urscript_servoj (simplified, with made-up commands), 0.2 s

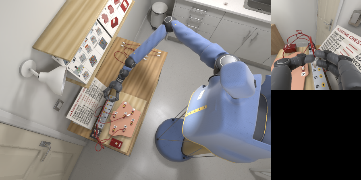R joints 73 40 -100 104 -13 3 158, 777 86 1071, 22 85 -47, 97 -25 -1, 1, tips 0 -15 159, 15 5 161, -15 13 161. Torso joints 915. Base. Camera 389 439 2438, 14 -35 -93, -93 -37 0
servoj([1.2655, 0.7064, -1.7383, 1.8105, -0.2339, 0.0542, 2.7583])
rq_move(253)
set_thumb([0.000, -0.015, 0.159])
set_index([0.015, 0.005, 0.161])
set_middle([-0.015, 0.013, 0.161])
set_torso([0.915])
set_base([0.000, 0.000, 0.0000])

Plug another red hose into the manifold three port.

servoj([1.1103, 0.7010, -1.7148, 1.6954, -0.0364, 0.1996, 2.6714])
rq_move(255)
set_thumb([0.000, -0.002, 0.151])
set_index([0.015, -0.006, 0.154])
set_middle([-0.015, 0.001, 0.155])
set_base([0.000, 0.000, -0.0001])
